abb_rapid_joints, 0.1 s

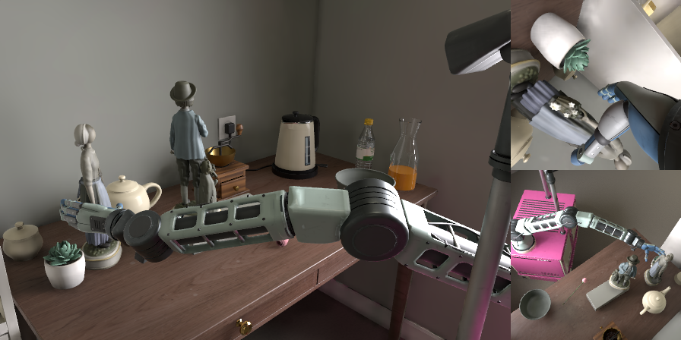R joints -94 60 -16 48 72 -28 -144, 434 927 167, 93 36 -1, -36 93 0, 81, tips 13 -17 100, 18 96 101, 3 97 102, -11 97 98, -23 95 81. Camera -425 552 602, 93 1 -36, 2 -100 2
MoveAbsJ [-93.7,60.0,-16.4,47.6,72.5,-27.8,-143.8], vmax, fine, tool0;
g_MoveTo 80.6;
Set_thumb [12.6,-16.5,99.5];
Set_index [17.5,95.6,100.6];
Set_middle [3.3,96.7,101.8];
Set_ring [-10.6,97.0,98.3];
Set_little [-23.4,94.7,80.8];

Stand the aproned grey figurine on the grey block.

MoveAbsJ [-90.9,62.6,-15.6,42.1,74.8,-25.7,-147.5], vmax, fine, tool0;
Set_thumb [12.7,-17.3,99.5];
Set_index [17.5,95.9,100.5];
Set_middle [3.3,96.7,101.9];
Set_ring [-10.7,97.5,98.0];
Set_little [-23.4,94.7,81.0];
